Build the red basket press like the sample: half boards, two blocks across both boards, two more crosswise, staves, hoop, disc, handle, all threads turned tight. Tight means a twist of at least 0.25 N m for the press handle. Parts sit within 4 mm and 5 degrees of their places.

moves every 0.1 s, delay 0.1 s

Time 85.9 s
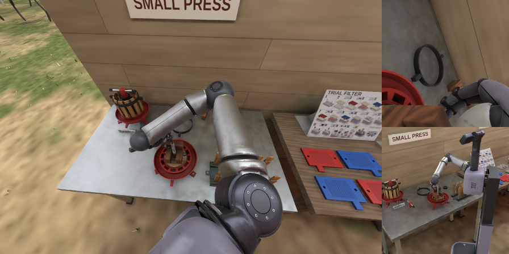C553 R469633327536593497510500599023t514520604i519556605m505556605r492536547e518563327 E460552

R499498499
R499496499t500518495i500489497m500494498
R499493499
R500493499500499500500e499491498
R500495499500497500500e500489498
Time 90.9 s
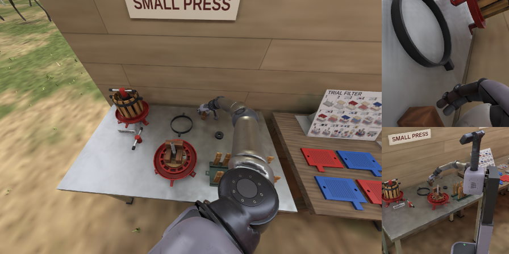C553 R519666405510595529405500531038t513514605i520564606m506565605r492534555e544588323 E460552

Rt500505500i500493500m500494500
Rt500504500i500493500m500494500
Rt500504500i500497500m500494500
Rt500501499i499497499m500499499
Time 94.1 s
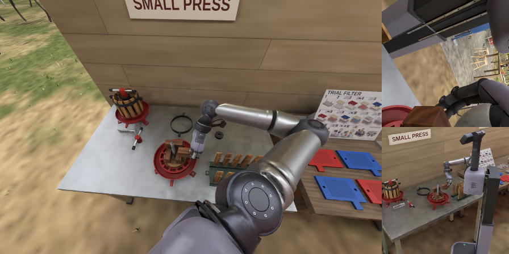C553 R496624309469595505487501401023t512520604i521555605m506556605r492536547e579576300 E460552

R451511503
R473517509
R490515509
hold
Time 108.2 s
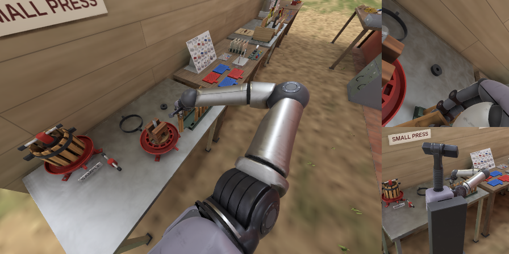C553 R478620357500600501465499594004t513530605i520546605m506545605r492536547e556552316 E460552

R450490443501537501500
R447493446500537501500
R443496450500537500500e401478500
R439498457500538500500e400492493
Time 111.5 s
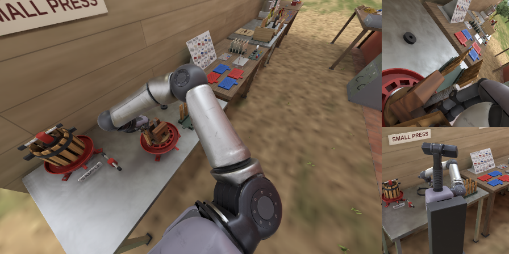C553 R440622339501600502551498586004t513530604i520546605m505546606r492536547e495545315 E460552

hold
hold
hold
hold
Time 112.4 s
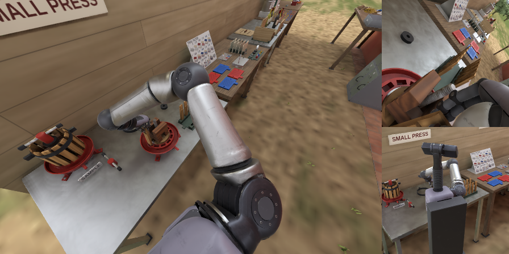C553 R441622339501600502553498585004t513530604i520546605m505546606r492536547e496544316 E460552

R500505499
R499506499500500499500
R498506500499500499500
R497505501499500498500
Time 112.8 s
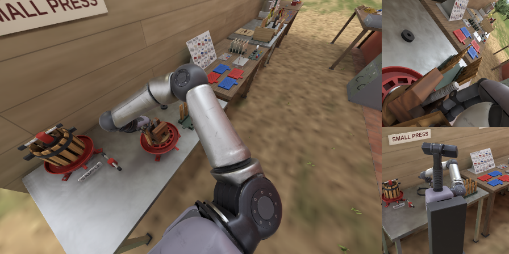C553 R441624339502600501553498585004t513530604i520546605m505546606r492536547e495546316 E460552

R497505501498500498500
R497505501498500498500
R497506501498500498500
R497505501499500498500
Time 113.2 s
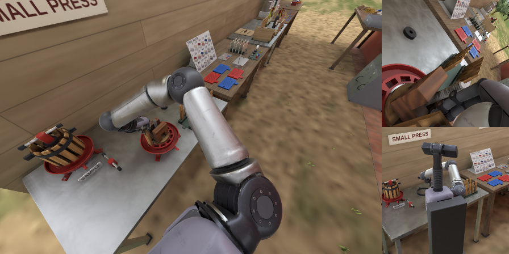C553 R440626339504600499553499585004t513530604i520546605m505546606r492536547e493548316 E460552

R498504500
hold
hold
R500499499
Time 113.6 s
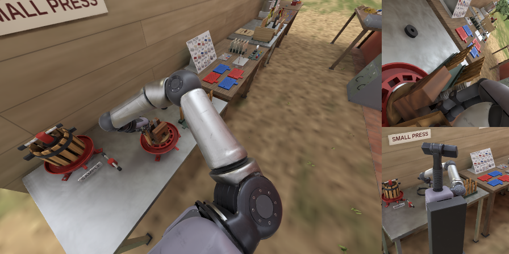C553 R440628340506600498553498585004t513530604i520546605m505546606r492536547e492549315 E460552

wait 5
R500498499
hold
hold
hold
R500500499t500508497i499496498m500496498
Rt500502499i500499499m500499499
Rt500499500i500501500m500501500
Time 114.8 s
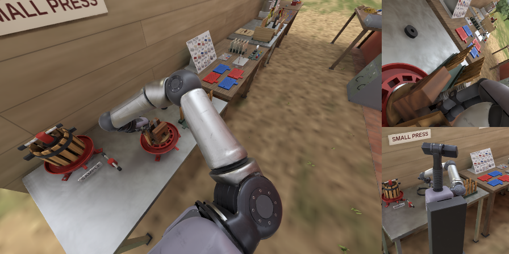C553 R440627340505600498553498585004t513530604i520546605m505546606r492536547e492549315 E460552

Rt500498500i500502500m500502500
Rt500497500i500504500m500503500
R500497499t500496500i500505500m500505500
R502485501500498500500t500495500i500506500m500508500r500499504e508493501
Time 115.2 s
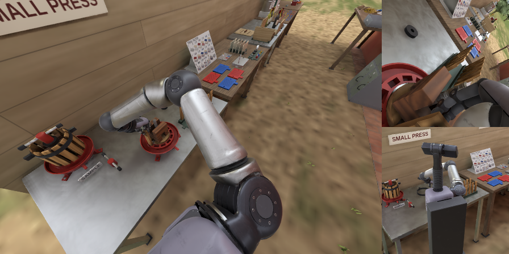C553 R440628340505600498553498585010t512527604i520550605m505549606r492536547e492549315 E460552

R505471506500494500500t500497500r500498506e517486502
R516464522500481500500m500503499r500498507e538480508
R528467539500468501500e559481512
R538479553499459502500r500500503e575490516
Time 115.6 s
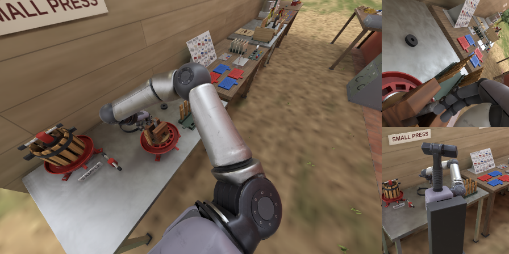C553 R445617347505600499536499593019t512523604i520554605m505555605r492533554e503543318 E460552

R543491560499456502500e580503515
R544502562499455502500e577515512
R543509562500454501500e569524508
R540515557500456501500
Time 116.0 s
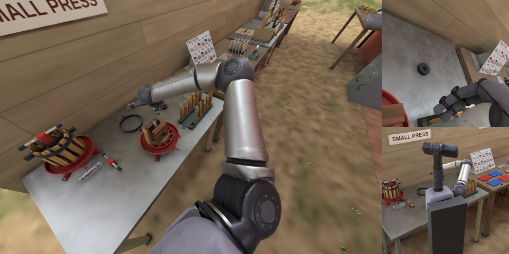C553 R457616366503600499489501599019t512523604i520555605m505555605r492534555e523544321 E460552

R537518553500459501500
R534520549500463501500
R530519545500466502500
R528519542500468501500e504539508
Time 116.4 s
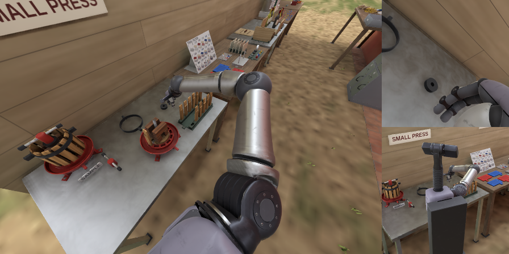C553 R470623385502600499444502583019t512523604i520555605m505555605r492534555e539554323 E460552

R525524537501472501500e497542508
R521532530501477501500
R514537519501484501500
R507537508t500501500
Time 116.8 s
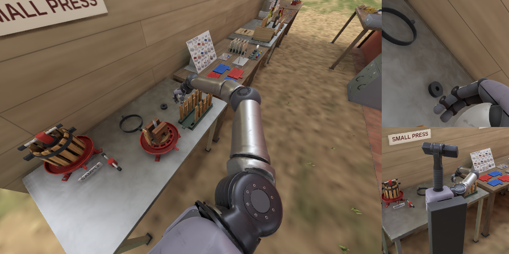C553 R479634398500600499419501559019t512523604i520555605m505555605r492534555e537571326 E460552

R502528501t500505500i500496500m500496500
R500515499
Rt500505500i500496500m500496500
Rt500505500i500496500m500495500
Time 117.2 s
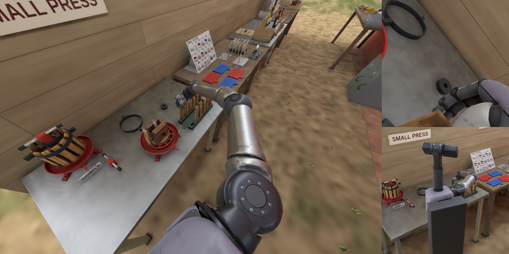C553 R480642399500600500418500557012t512527604i520551605m505552605r492534555e535575327 E460552

Rt500504500i500496500
Rt500504500i500495500m500495500
Rt500500499m501500500
Rt501505498i499499499m500499499
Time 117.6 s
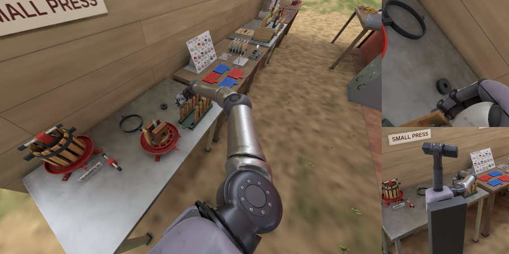C553 R480642399500600500418500557006t512530605i521548606m505548606r492534555e535575327 E460552

Rt501510497i499498499m500497498r500500498
Rt502513496i499497498m499495497
Rt501511496i499495498r500500497
Rm499494498
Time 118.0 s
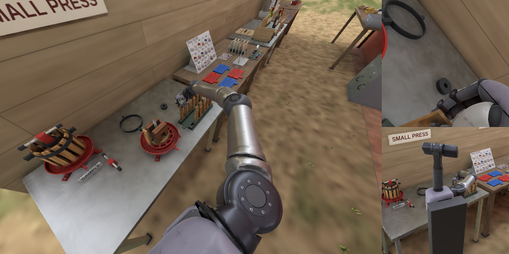C553 R480642399500600500418500557004t513532604i520548605m505548605r492534553e535575327 E460552

R500491498r500500498
R500478498t501510497r500500498
R493464497500505500500
R482455494500512500500r500500498
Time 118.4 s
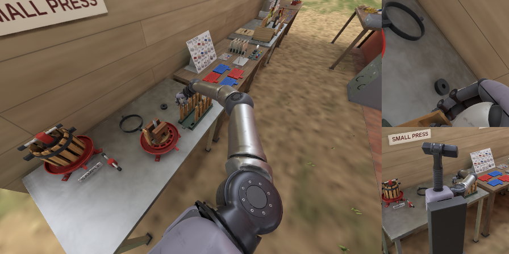C553 R480638399500600500418500557004t513531604i520548605m505547605r492534551e536573326 E460552

R468456490500523500500
R457462487500531500500r500501498
R451470483500538500500
R450475479500541500500
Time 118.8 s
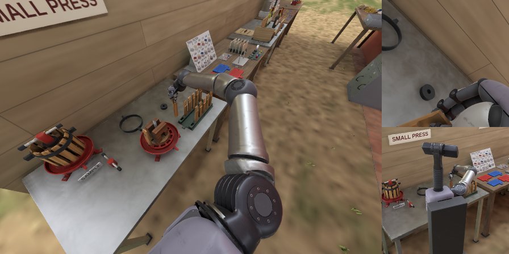C553 R468624396501600499437501577004t513531604i520548605m505547605r492534549e533561326 E460552

R451480473501543500500r500501499
R452485467501544501500
R454490462502544501500
R455494458501544501500
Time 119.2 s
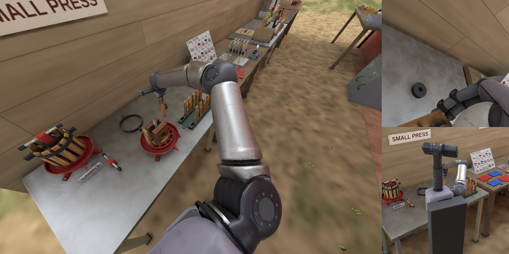C553 R452617387501600500483501599004t513531604i520548605m505547605r492535548e515547322 E460552

R456496455501543500500
R458498452500543500500
R461499449501543500500
R465499446501543500500e448523474
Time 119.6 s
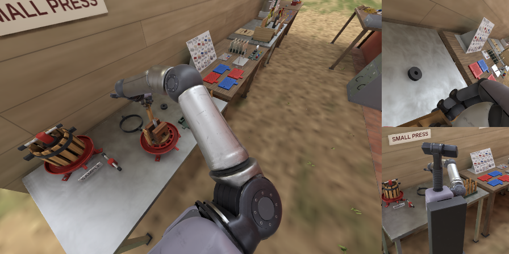C553 R437616372501600500535499594004t513531604i520548605m505547605r492536548e492545314 E460552

R471499443500542500500
R478500440500542500500
R490502447500538499500
R505507460500531499500
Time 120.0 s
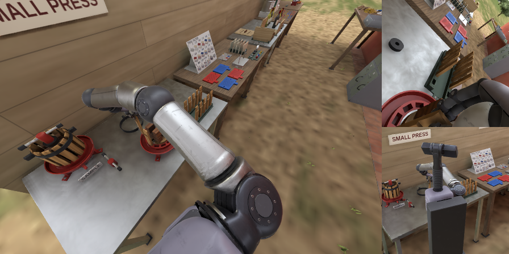C553 R427617350501600501580499560004t513531604i520548605m505547605r492535548e473554302 E460552

R517511479500521499500
R524512496500512500500
R521510504
R513505504
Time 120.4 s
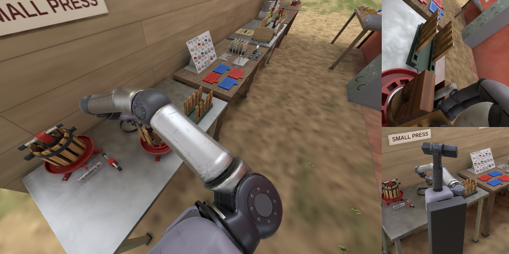C553 R433621346502600501590498543004t513531604i520548605m505547605r492535548e475552304 E460552

hold
R501499499
hold
hold
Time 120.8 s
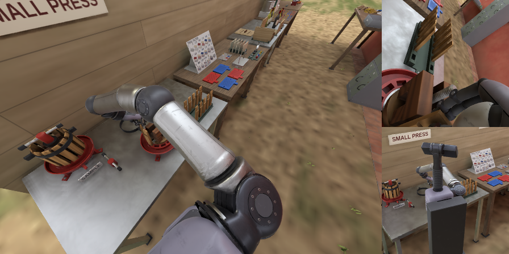C553 R434622346502600501590498543004t513531604i520548605m505547605r492535548e476552305 E460552

hold
hold
R501499499
R501501499
R501503499t500510496m500495497r500501499
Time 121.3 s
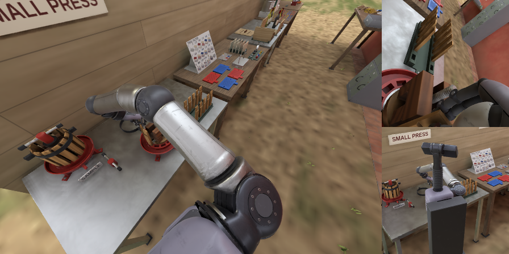C553 R434622346502600500590498543004t513531604i520548605m505547605r492535548e476552305 E460552

R500505499
R500506499
R500506499
R500506499e501506503
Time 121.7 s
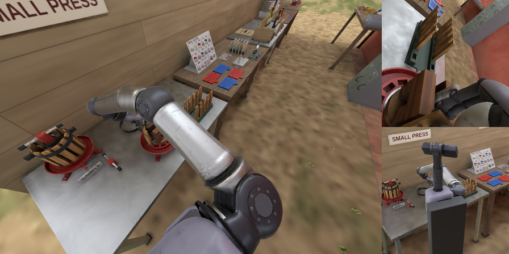C553 R434624346502600500590498543004t512531604i520548605m505547605r492536547e476553305 E460552

R500506499
R500506499
R500506500
R500506499
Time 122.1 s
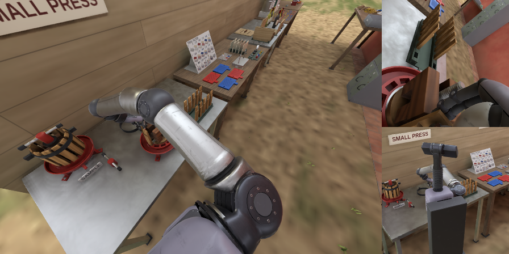C553 R434626346502600500590498543004t512531604i520548605m505547605r492536547e476555305 E460552

R500504499
hold
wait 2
R500500499t500506498i499497499m500497498
Rt500501500i500499500m500499500
